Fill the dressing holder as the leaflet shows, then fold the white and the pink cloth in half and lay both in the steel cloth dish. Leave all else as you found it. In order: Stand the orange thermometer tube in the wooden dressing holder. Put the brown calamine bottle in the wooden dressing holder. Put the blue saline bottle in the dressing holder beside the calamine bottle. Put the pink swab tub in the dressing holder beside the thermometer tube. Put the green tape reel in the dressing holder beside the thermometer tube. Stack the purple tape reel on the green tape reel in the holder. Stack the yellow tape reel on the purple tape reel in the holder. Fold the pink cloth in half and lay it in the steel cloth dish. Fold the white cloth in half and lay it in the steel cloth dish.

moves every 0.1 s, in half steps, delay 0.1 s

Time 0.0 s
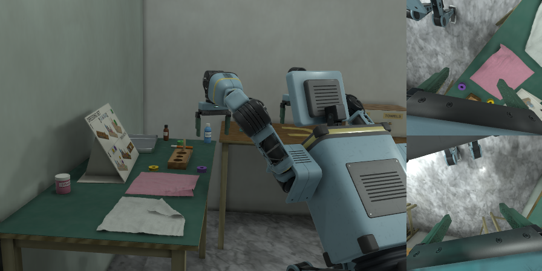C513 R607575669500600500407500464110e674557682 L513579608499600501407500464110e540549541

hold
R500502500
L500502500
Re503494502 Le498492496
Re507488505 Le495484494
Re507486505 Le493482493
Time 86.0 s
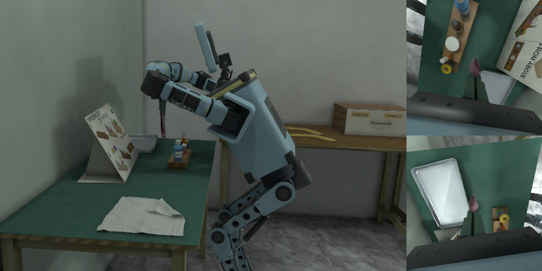C513 R447578763500600500600500507003e499542818 L452578710500600500400500493002e451533633

hold
hold
hold
hold
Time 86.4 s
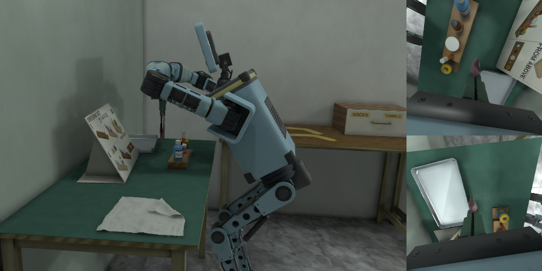C513 R448578763500600500600500507003e499542818 L452578710500600500400500493002e451533633

hold
hold
R500512517 L500512517
R501524537 L498524538
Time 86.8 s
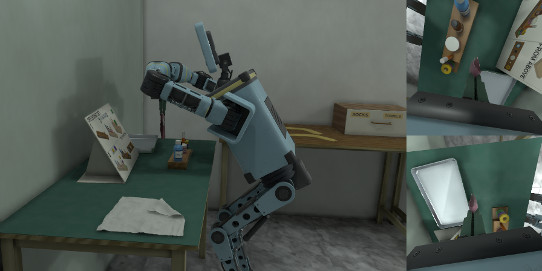C513 R448578763500600500600500507003e499542818 L452578710500600500400500493002e451533633

R501538562500502500500 L497538561500502500500
R500548578 L495548577
R501556586500502500500 L497556585500504500500e498524584
R497556585 L492556585e504522586
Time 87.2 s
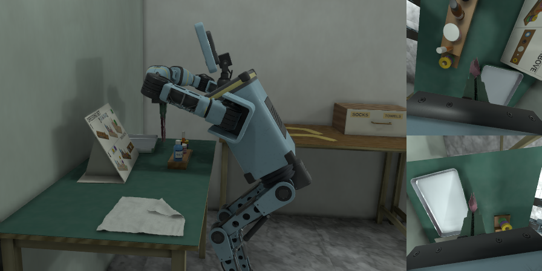C513 R447586775500600500600500506003e504548825 L451585722501600500400501494002e450537645

R481558570 L478558570
R463562550502502501500e499524504 L459562549502502501500
R445558523e479518485 L441560522
R433552505 L431554505501500503500
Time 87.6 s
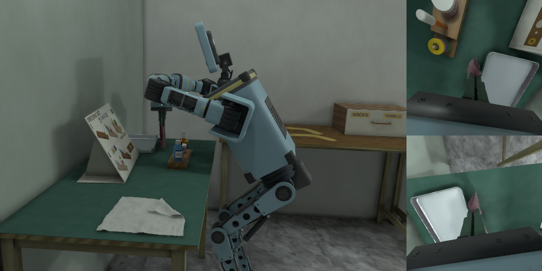C513 R443599791500600500600500504003e509555830 L446598737501600500400501496002e450544660

R426550498501500503500 L427550496501500506500
R425548496500500507500 L427548496500500507500
R426546498500500510500 L426546498500500507500
R427544496500500510500 L427546496500500507500e500526517
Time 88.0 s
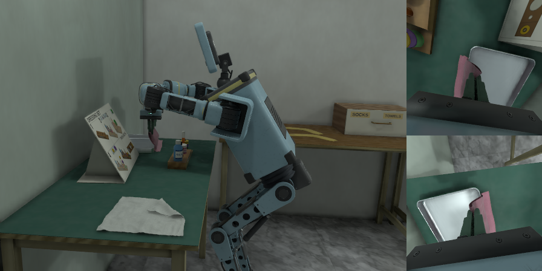C513 R428610791498600500600502504003e499560823 L430610737498600500400498496002e449552663

R430544495500500510500 L430548495500500510500e501524516
R436546497500500510500 L436548497499500512500
R443544497500500510500 L445546499499500512500
R448540498500500510500 L451540497500500510500
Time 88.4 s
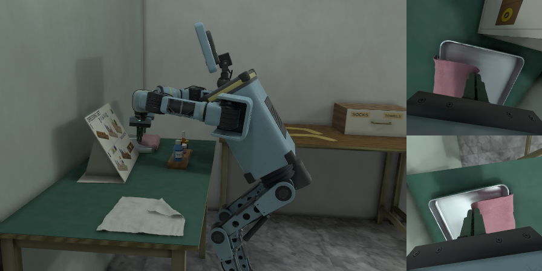C513 R413620790492600500600508504003e491565814 L415620737492600499400492496002e450558667

R458532498500500507500 L461532497500500507500
R470524498501500506500 L470524498499500504500
R483514500 L483514500
hold
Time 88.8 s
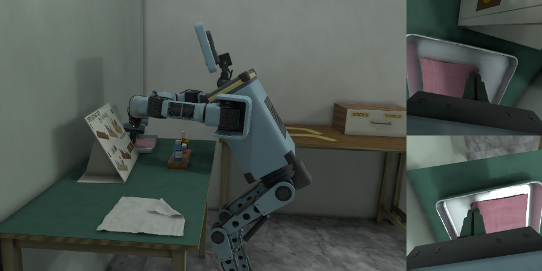C513 R404627790487599499599513504003e486569807 L407627736487599499401487496002e451563670

hold
R500498500499500502500
Re501492503
hold
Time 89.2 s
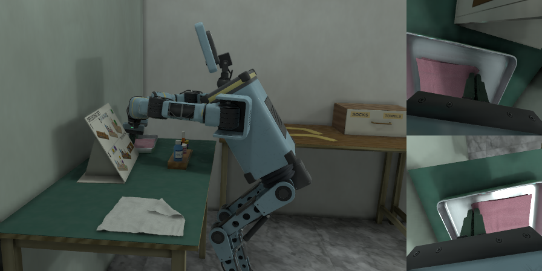C513 R403628790486599499599514504003e486570807 L406628736486599499401486496002e451564671

hold
hold
R500500500500500500511 L498500499500500500512
R497498501500500500521 L496498499500500500522
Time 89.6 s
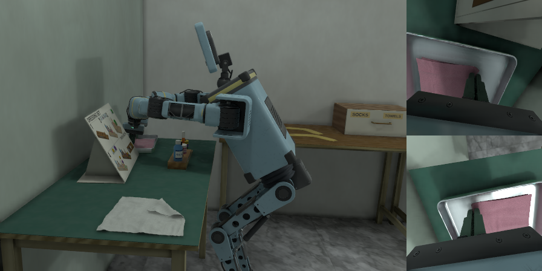C513 R403628790486599499599514504003e486569807 L406628736486599499401486496002e451564671

R496496499 L496496499
R496494499 L497494501
R496482499 L496480499
R496464499500500500503 L496464499
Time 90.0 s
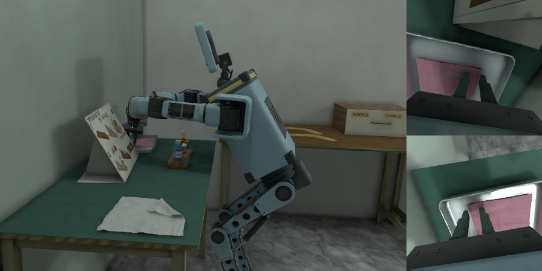C513 R402627790486599499599514504024e486568806 L405627736486599499401486496024e451564671

R499442502499500497500 L497442498503500499500
R503424507496500495509 L503426495505500496511e497454483
R514416512491500492500 L515418489508500491500
R526416515487500486507 L527416485514502487515
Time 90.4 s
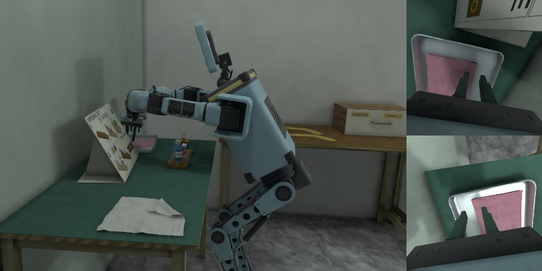C513 R402615790488599498599512504036e485563805 L405615736487599501401488495028e451557669

R529422518487500486500 L530420484515502486500
R527430517489498488503 L529430486514500487503
R520448514491498489500 L521448490508500491500
R514466507493500493500 L515466493505500493500
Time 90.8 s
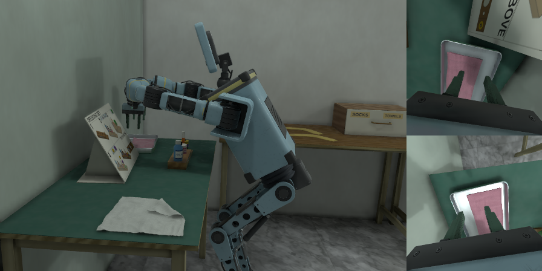C513 R408598794497599489600503504046e486556805 L411598732496599511400497496046e448550658

R508484503 L507484497
L501494498501500498500
L500500500
hold
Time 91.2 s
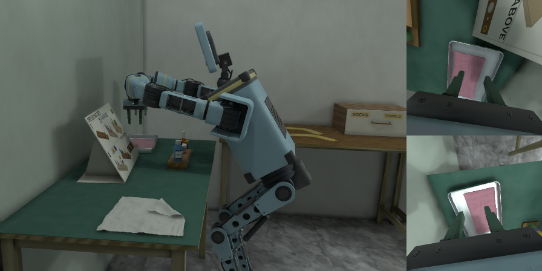C513 R410593795500599486600500504046e486554805 L413593732499599514400500496046e448548656

hold
hold
R513498485500508500500e512494521 L501498491500508500500
R531494466500516500500e526492543 L499494480500516500500
R550490449500524500500 L500490468500524500500e497494469
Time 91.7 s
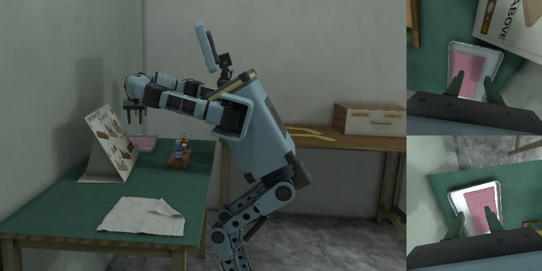C513 R411593794500599486600500502046e487554806 L413593731500599514400500498046e448548655

R562492438498528499500 L502490462500530500500e497494462
R568490430498532499500 L501490457500532500500e497496459
R572488424498536499500 L500490454501536498500e497498459
R575486420498538499500 L501486452501538498500
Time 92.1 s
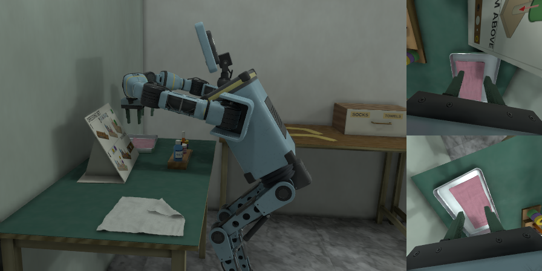C513 R422592783497599486599500485046e495553817 L413591724502599514401500516046e447547648

R576484421498538499500 L503486453500536500500
R576488421498538499500 L501490452500536500500
R575486420498538499500e508482503 L499488453500536500500
R572486424498536499500e502474494 L500488454500536500500
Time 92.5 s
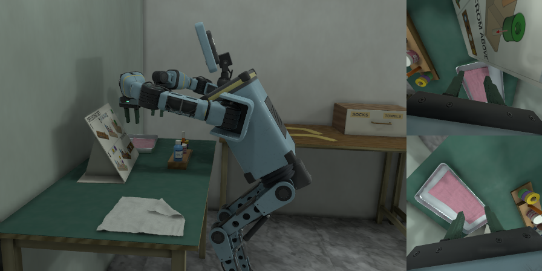C513 R438589767494599488591500458046e500551822 L413589714506599513409500542046e447547639

R569488428498534499500 L501488457500534500500
R556490444500526500500 L502490465498528499500
R538492458500518500500 L500492476500518500500
R520496478498510499500 L499498487500510500500
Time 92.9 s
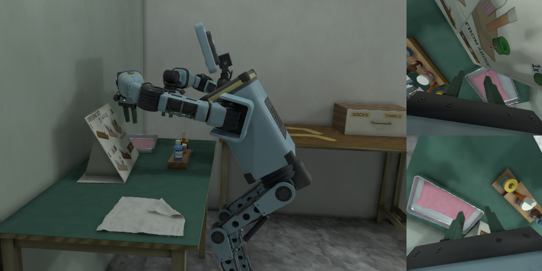C513 R455586750490599490575501434046e500546820 L414586703509599511425500566046e447547633

hold
hold
hold
hold
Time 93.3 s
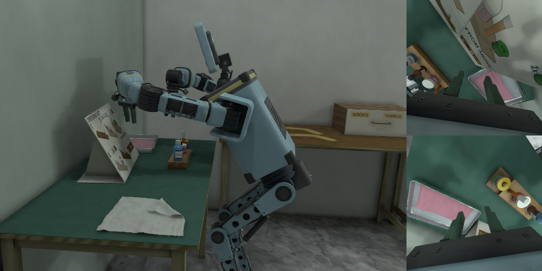C513 R457586747490599490572500431046e499545819 L413586702510599510428500570046e447548632

B500501501
B500503503
B500506508
B500511513
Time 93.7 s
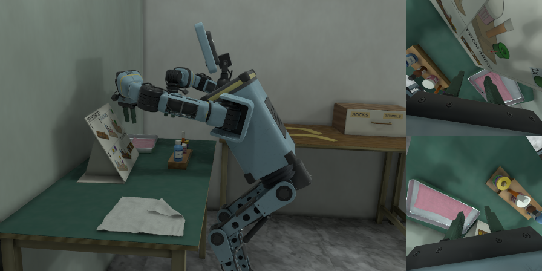C513 R457586746490599490573500431046e499545819 L413586700510599510428500569046e447548631

B499515517
B499518521
B499521526
B499525529
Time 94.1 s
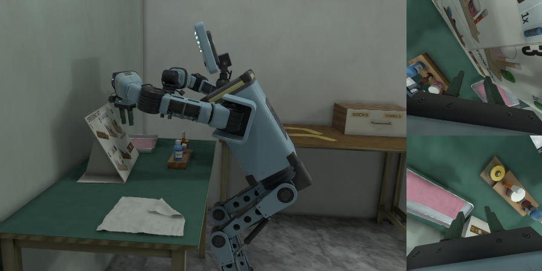C513 R453586733491599489577500436046e492545810 L412586685509599511424500565046e449548619

B498528533
B498530536
B498532539
B498534541
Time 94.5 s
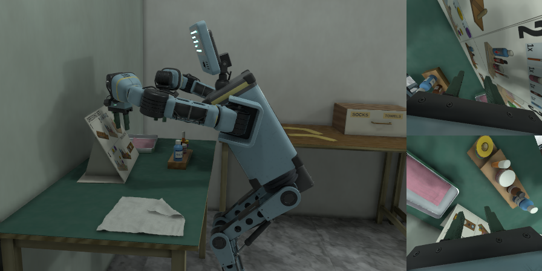C513 R448586709492599488583500444046e479545790 L412586657508599512418500557046e456548597

B498535542
B498537544
B497538545
B497538546
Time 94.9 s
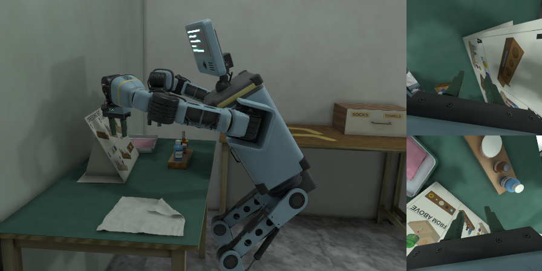C513 R445586678494599487589500455046e465545763 L416586622506599512411500545046e467548568

B497538546
B498538545
B498537543
B498535542
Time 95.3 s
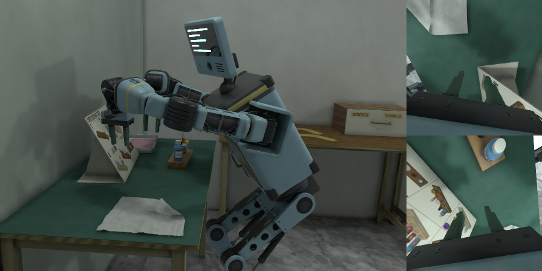C513 R446586645496599487595500468046e455545733 L426586586504599513405500532046e484548540

B498533541
B498532539
B498530536
B498527532
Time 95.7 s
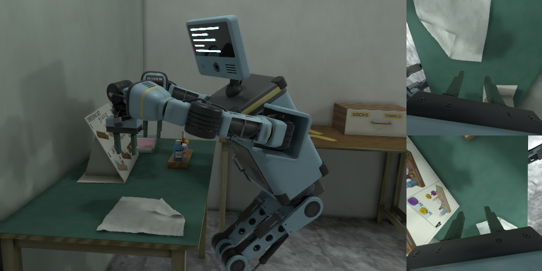C513 R451586617497599486598500480046e449545704 L439586555503599514402500521046e502548517

B499524528
B499521525
B499517521
B499514517
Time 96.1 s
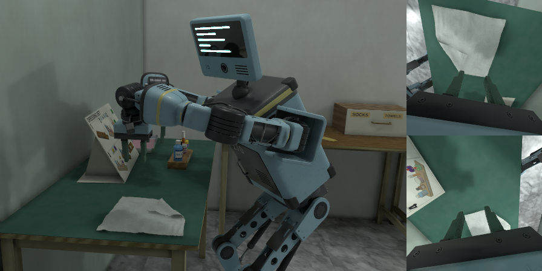C513 R457586598498599486599500488046e447545683 L449586536502599514401500512046e517548501

B500510512
B500506507
hold
hold
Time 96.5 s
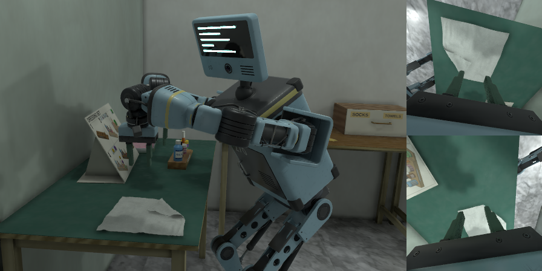C513 R459586591499599486600500492046e447545674 L454586528501599514400500509046e524548495

hold
hold
hold
R501508488500506500500 L501504491
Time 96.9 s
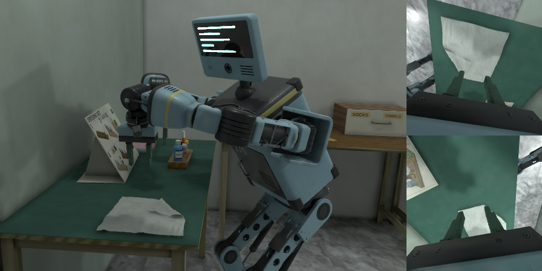C513 R459586591499599486600500491046e447545674 L454586529501599514400500509046e524548495

R502518477501514498497 L501508481
R505528462504522498500 L503514468
R504536452504530498500 L503518461500498500500
R504540445504532498500 L504520456
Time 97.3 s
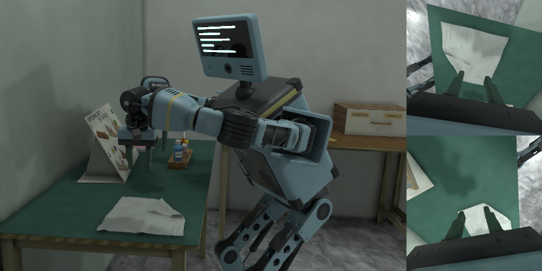C513 R460590585498599488598499479043e446546669 L454588524501599514400500509046e525549494

R505540443504534498497 L503518453
R505542443504534498500e505506433 L503518453500498500500
R505542443504534498500e507506437 L503520453
R504542442504534498500 L503520453
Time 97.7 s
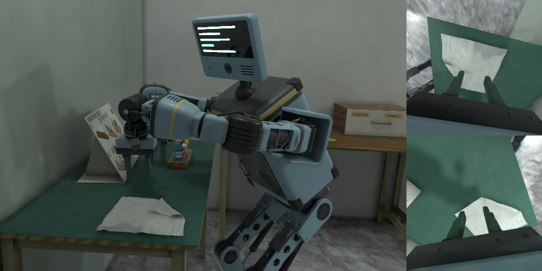C513 R461599573498600492589498455040e446548655 L455592514501599514400500508046e528552490

R505542443504534498496 L503520453
R505542443504534498500 L503522453500498500500
R505540443503534499500 L503520453
R505542443504534498500 L503518453
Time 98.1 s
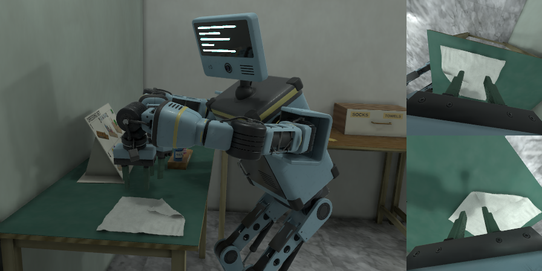C513 R462609560498600496574499433036e449551640 L455596503501599514400500507046e530554488

R505540443502534497497 L504518456e507504493
R505540447503532499500e525516442 L504518456500498500500e506500495
R504536452503528499500 L503516461
R505524462501522498500 L502510470
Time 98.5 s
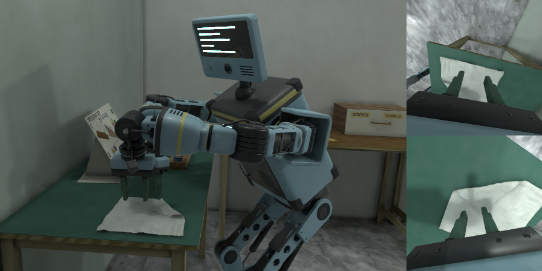C513 R463617548499600499555500417033e454556626 L456600494501599515400500506046e532556486

R503518475501514498500 L501510481
R501508488500506500500 L501504491
hold
R500500500 L500500500
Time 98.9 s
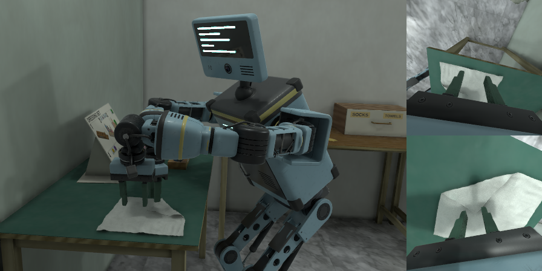C513 R464621543500600500547500412033e458559620 L456602490501599515400500506046e532557486

hold
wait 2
R501512503499506502500
R499526504498508503500
R501538503499506502500
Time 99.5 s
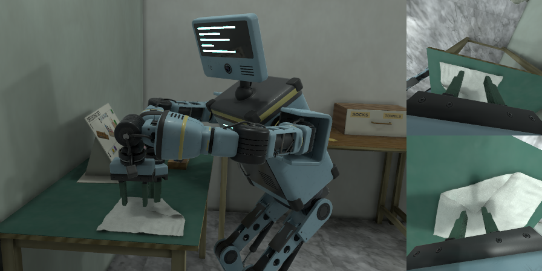C513 R464622543499600500546500411033e457559620 L456602490501599514400500506046e532557486

R501544503
R502536501
R500524500
R500512500
